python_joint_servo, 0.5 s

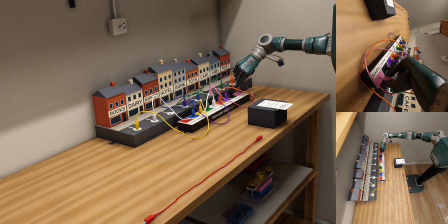R joints 50 51 -43 61 109 -68 -120, 647 -320 81, 57 10 -81, -15 99 2, 3, tips 16 32 125, 18 53 126, 6 45 63, -10 43 56, -22 41 51. Torso joints 693. Base. Camera -219 1170 550, 62 -71 -32, -77 -64 -8
arm.servo_j([0.875, 0.893, -0.758, 1.068, 1.910, -1.190, -2.096])
arm.gripper.move(0.003)
arm.move_thumb(0.016, 0.032, 0.125)
arm.move_index(0.018, 0.053, 0.126)
arm.move_middle(0.006, 0.045, 0.063)
arm.move_ring(-0.010, 0.043, 0.056)
arm.move_little(-0.022, 0.041, 0.051)
torso.move(0.693)
base.move(0.000, 0.000, 0.000)

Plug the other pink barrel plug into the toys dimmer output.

arm.servo_j([0.895, 0.857, -0.766, 0.995, 1.907, -1.228, -2.108])
arm.gripper.move(0.000)
arm.move_thumb(0.018, 0.047, 0.120)
arm.move_index(0.019, 0.039, 0.120)
arm.move_ring(-0.010, 0.043, 0.055)
arm.move_little(-0.021, 0.041, 0.051)
